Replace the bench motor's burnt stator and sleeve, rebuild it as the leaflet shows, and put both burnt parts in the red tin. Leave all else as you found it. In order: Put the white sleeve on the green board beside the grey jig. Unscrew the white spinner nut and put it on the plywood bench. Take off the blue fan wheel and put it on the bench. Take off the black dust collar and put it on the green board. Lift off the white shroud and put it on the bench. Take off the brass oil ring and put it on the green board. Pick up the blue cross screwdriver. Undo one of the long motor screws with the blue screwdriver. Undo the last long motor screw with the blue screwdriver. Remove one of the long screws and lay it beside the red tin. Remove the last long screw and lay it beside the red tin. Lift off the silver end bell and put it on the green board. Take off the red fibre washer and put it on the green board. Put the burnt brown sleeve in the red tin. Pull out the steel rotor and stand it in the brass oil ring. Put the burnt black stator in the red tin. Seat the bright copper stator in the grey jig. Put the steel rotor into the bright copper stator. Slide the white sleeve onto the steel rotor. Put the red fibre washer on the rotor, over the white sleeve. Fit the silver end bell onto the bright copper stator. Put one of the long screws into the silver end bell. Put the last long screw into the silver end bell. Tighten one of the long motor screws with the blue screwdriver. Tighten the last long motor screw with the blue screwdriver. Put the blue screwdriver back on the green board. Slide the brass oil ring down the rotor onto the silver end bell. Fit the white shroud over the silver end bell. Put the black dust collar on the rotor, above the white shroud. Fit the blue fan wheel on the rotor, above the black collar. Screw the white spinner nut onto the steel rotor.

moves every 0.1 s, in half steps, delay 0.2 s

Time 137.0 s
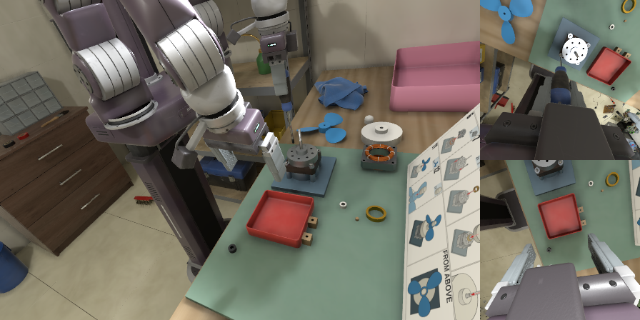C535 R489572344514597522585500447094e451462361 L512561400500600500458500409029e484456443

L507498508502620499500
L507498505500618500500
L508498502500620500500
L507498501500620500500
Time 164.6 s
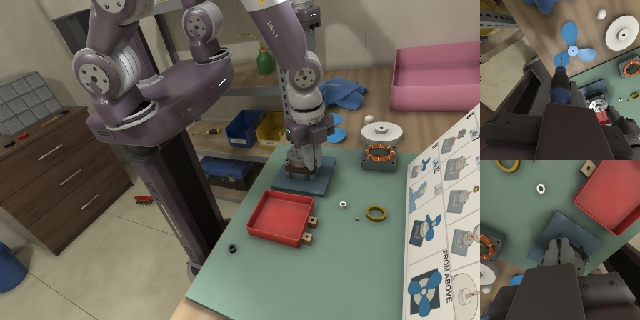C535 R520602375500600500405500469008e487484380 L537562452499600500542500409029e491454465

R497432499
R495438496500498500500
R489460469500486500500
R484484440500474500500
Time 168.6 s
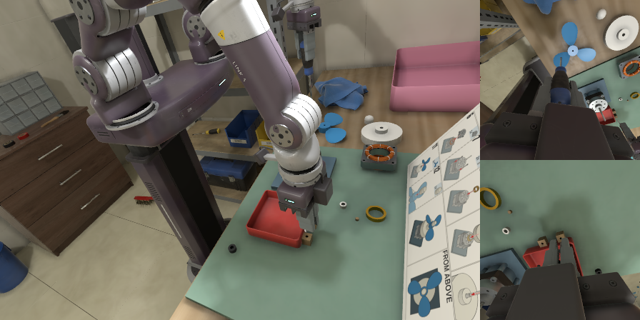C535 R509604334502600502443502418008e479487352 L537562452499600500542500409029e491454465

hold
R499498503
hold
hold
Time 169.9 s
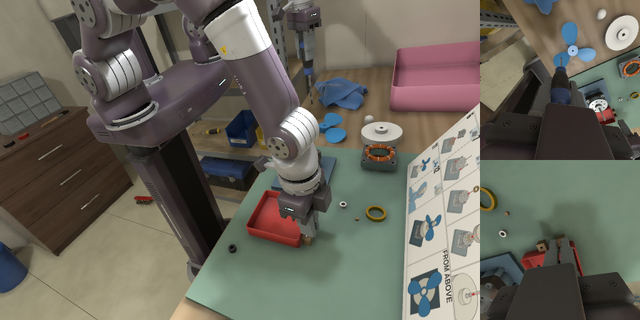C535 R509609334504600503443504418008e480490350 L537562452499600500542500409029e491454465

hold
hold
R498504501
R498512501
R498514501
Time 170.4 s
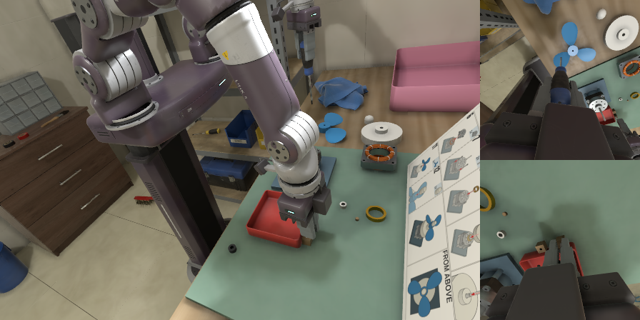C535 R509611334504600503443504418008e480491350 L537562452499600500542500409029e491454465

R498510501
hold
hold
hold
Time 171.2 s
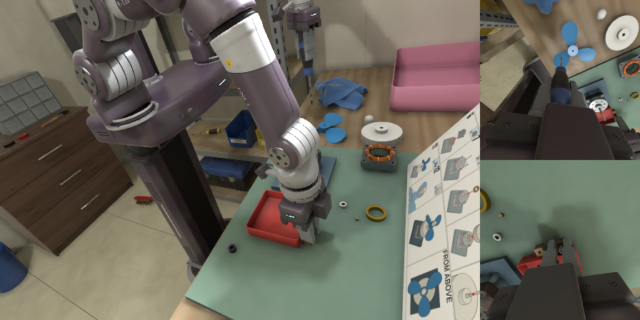C535 R509613334504600503443504418019e481493350 L537562452499600500542500409029e491454465

R498484501
R498460501
R499442514497486499505
R501436538497460499500
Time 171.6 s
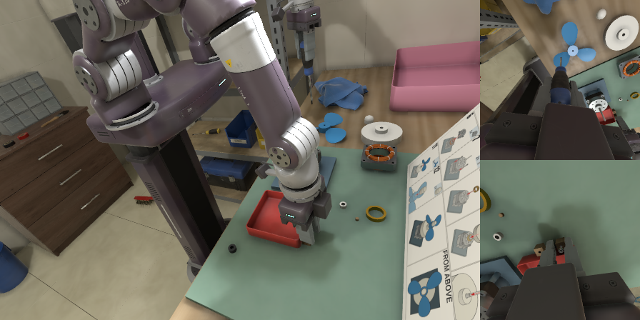C535 R509611334504600503443504418019e480490350 L537562452499600500542500409029e491454465

R500442562497436499500
R503450574497422502500e499454551 L499498503499500498500
R501456580497416502500e504454553 Le497502499
R502458581498414501500e500458553
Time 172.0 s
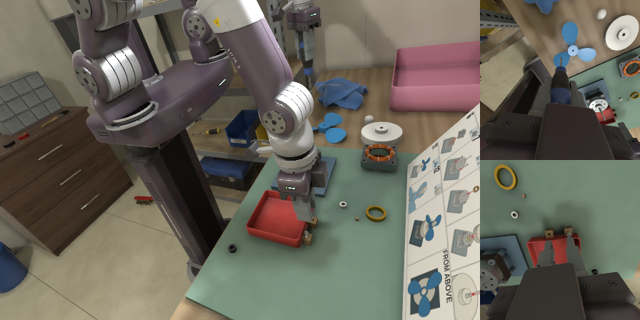C535 R509599343504600502473503404024e478479360 L536562452499600500542500409029e491453465

R501458582498412501500e492462555
R501456582498414501500e490466559
R501456582498414501500e487468558
R501458582498414501500e482470554
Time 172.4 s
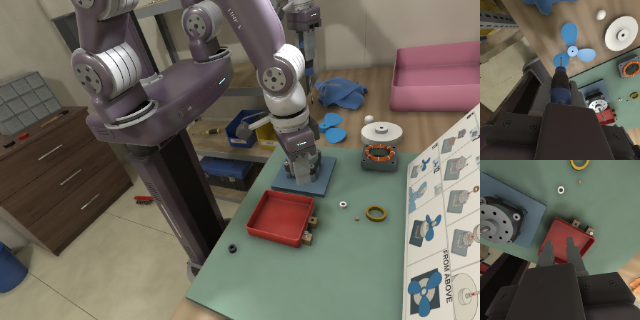C535 R510591357503600501527500404024e477472368 L537562452500600500542500409029e490454466

R501458582498414501500
R502460584500414500500
R502470584501412502500
R501484580499412503500
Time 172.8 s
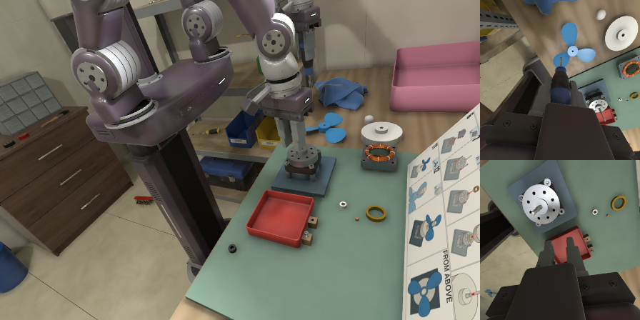C535 R510582374502600500578499437024e473466380 L537562452500600500542500409029e490454466

R503504574500418500500 L497498499
R502532568500428500500
R499560556501442502500
R499582547501452502500
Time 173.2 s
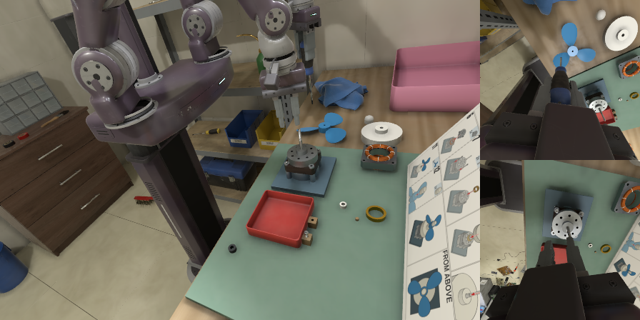C535 R511579391501600500600499494024e472464390 L537562452500600500542500409029e490454465

R497572531502468499500
R497536515501484497500
R498508504
hold
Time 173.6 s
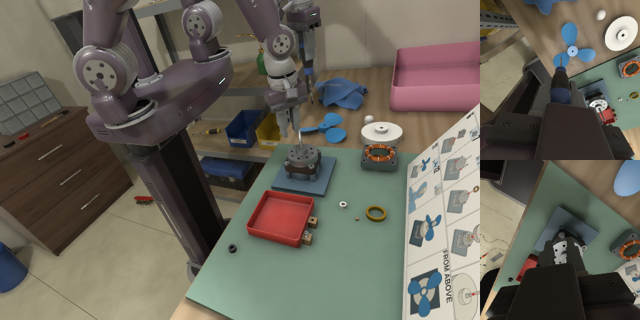C535 R512593401499600500596501529024e480474397 L537562452500600500542500409029e490454465

hold
hold
hold
R499500498
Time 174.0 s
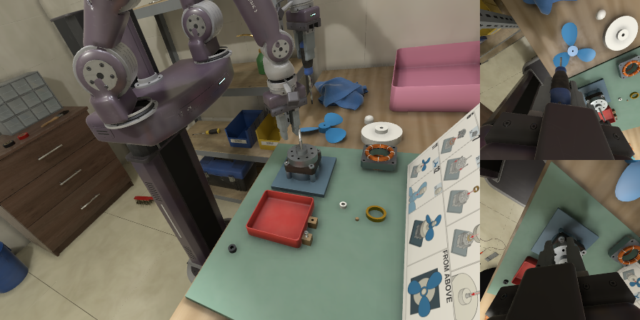C535 R512594401500600500595500531024e481475397 L537562452500600500542500409029e490454466

hold
hold
hold
R499524498
R502548499
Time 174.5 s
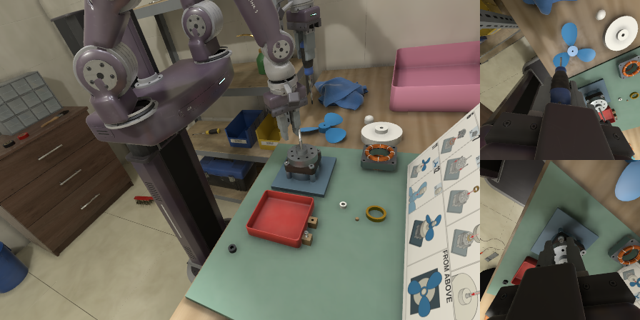C535 R512595401500600500595500531024e481475397 L537562452500600500542500409029e490454466

R500546500
R497528499
R497512499
R497504499
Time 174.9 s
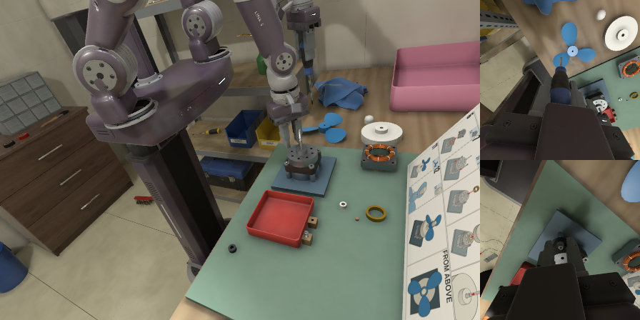C535 R512602401500600500595500531024e485481397 L537562452500600500542500409029e490454466

hold
hold
R497498499500502500476
hold
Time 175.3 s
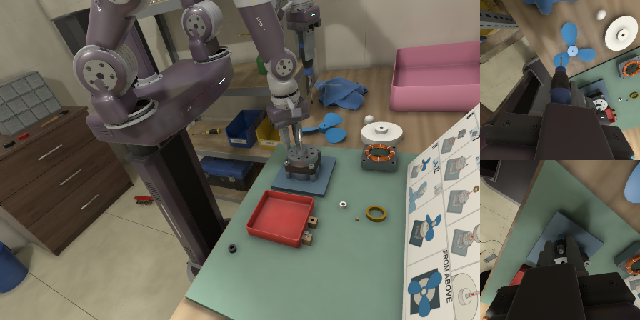C535 R512604401500600500595500531024e486482397 L537562452500600500542500409029e490454466

R497498499500500500500
hold
hold
R498492501
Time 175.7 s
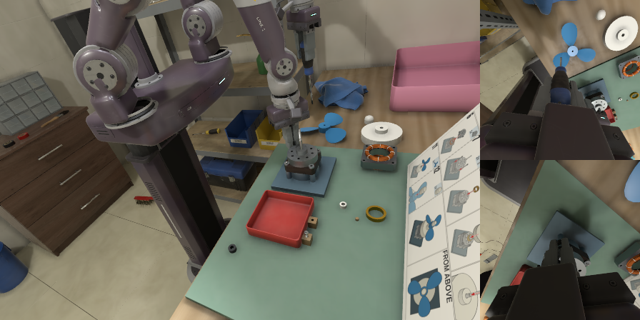C535 R512604401500600500595500530008e486482397 L537562452500600500542500409029e490454466

R498488501
R497490499
hold
hold
hold
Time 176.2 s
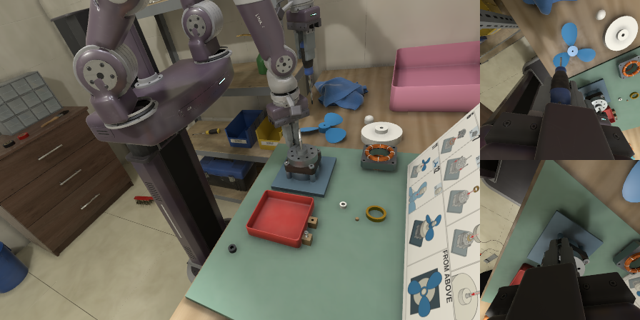C535 R512602401500600500595500530008e485481397 L537562452500600500542500409029e490454466

R497472499
R497444499
R497430499
R496430498
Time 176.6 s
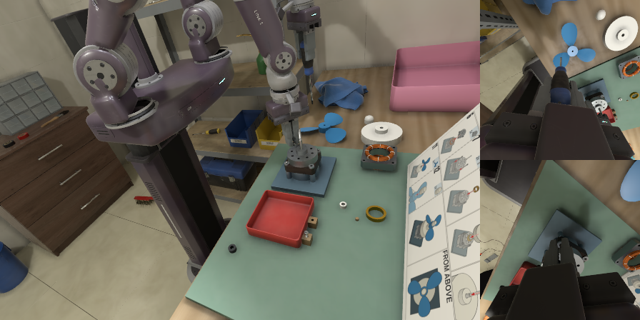C535 R512597401500600500595500530008e482476397 L537562452500600500542500409029e490454466

R498420488501502502500
R499410473501506502500
R498418453501510502500
R498436435498514501500
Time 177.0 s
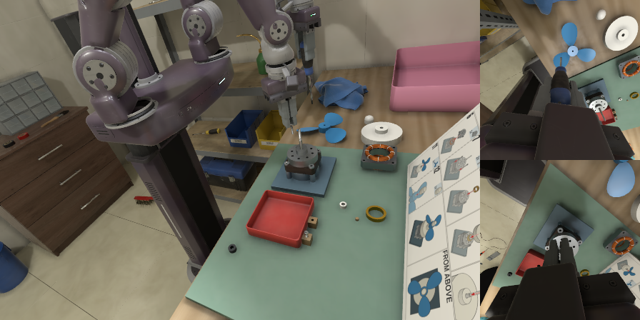C535 R512583399500600500596500529008e476468395 L537562452500600499542500409029e490454466

R498480419498516501500
R497522410498518501500
R498548407498518501500
R499556409497518499500
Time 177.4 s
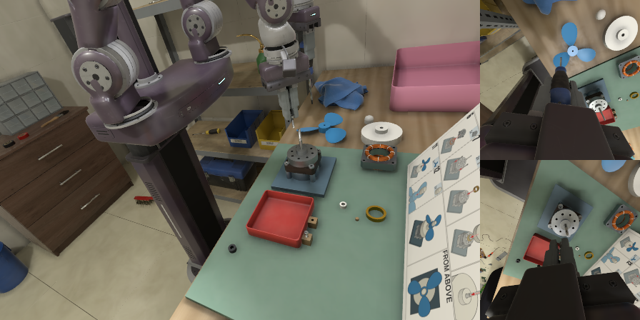C535 R512574385500600501598500519008e469461388 L536562452500600499542500409029e490454466

R500556410499520498500
R497556410499520498500
R497556410497518499500
R498558411497518499500
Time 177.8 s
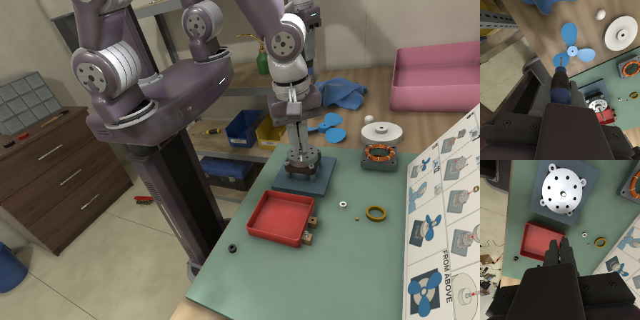C535 R513585366500600501600500505008e475468376 L537562452500600499542500409029e490454466

R497566426497516499500
R498572444497512499500
R497552467
R496522489
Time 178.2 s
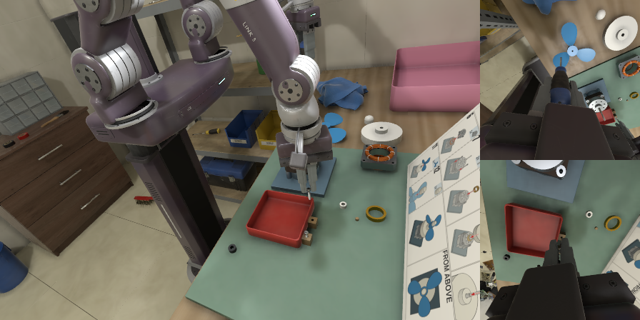C535 R512599350499600501600501493008e480479364 L537562452500600500542500409029e490454466

hold
hold
hold
hold
